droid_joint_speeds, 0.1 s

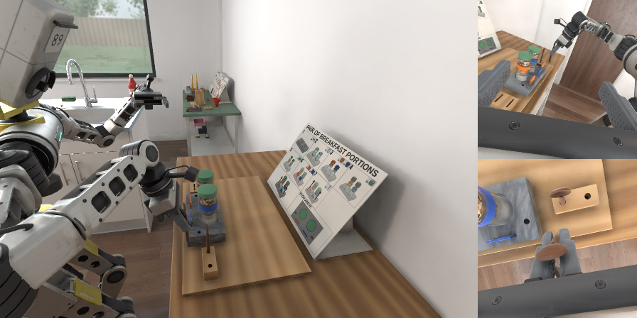R joints 96 90 -87 137 -103 88 66, 349 -346 134, 35 -12 -93, -32 -95 0, 7. L joints 41 41 -3 98 -49 88 -40, 409 183 312, -8 -99 -7, -99 7 8, 110. Torso joints 397. Base. Camera 226 -802 544, 47 77 -44, 86 -51 2

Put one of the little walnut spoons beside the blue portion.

[-0.15, -0.59, -0.06, -0.24, -0.20, -0.02, 0.37, 1.00, 0.00, 0.00, 0.00, 0.02, 0.00, -0.01, 0.01, 0.00, 0.000, 0.000, 0.000, 0.00]
